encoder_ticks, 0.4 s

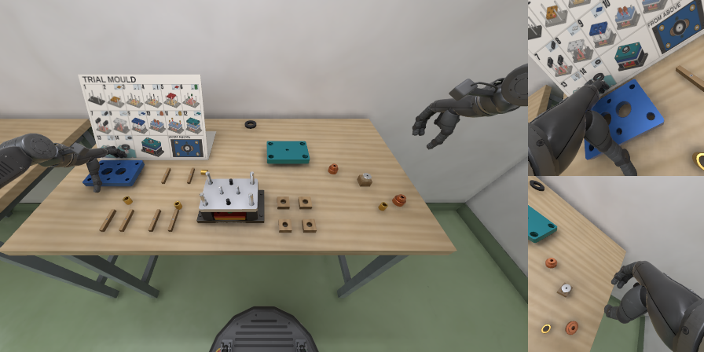R joints 123 73 -113 93 86 -60 21, 521 -439 205, 0 0 -100, 100 0 0, 43, tips 15 18 124, 23 75 125, 6 75 125, -10 40 66, -21 39 60. L joints 74 68 -82 62 102 -45 -10, 552 524 26, -2 -15 -99, -100 1 2, 96, tips 15 37 106, 21 -129 107, 3 -130 108, -13 -131 104, -31 -125 83. Torso joints 297. Base. Head 0 46. Camera 91 0 526, 67 0 -74, 0 -100 0
3445,2876,757,3103,3027,1361,2291,43,15,18,124,23,75,125,6,75,125,-10,40,66,-21,39,60,2894,2819,1117,2758,3214,1536,1931,96,15,37,106,21,-129,107,3,-130,108,-13,-131,104,-31,-125,83,297,0,0,2048,2047,2568

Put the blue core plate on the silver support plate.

3444,2876,756,3103,3026,1362,2292,43,15,18,124,23,76,126,6,76,125,-10,40,66,-21,39,60,2897,2817,1101,2753,3225,1547,1924,96,15,34,109,21,-127,109,4,-128,111,-13,-128,107,-30,-123,86,298,0,0,2048,2048,2568
